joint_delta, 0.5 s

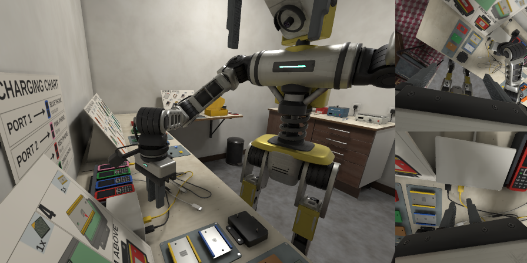R joints 50 20 -47 74 46 -99 36, 519 -159 81, 1 0 -100, -1 -100 0, 26. L joints 128 16 -104 75 -54 98 -123, 449 57 447, 0 0 -100, 0 -100 0, 110. Torso joints 475. Base. Camera 736 181 380, -71 -65 -28, -68 73 2

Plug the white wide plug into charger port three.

R486567431650567491150500 B500500500
